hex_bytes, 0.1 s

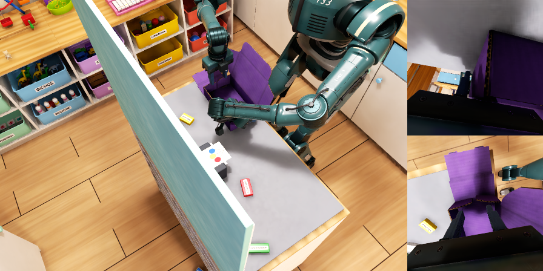R -4 969 873, 0 100 1, 85 0 53, 51. L 116 1026 722, 61 72 33, -47 0 88, 23. Base. Camera 1859, -5 85 53, 100 6 0

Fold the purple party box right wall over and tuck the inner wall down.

8008008008008008008A67FB7FF803800800800C6E800800800
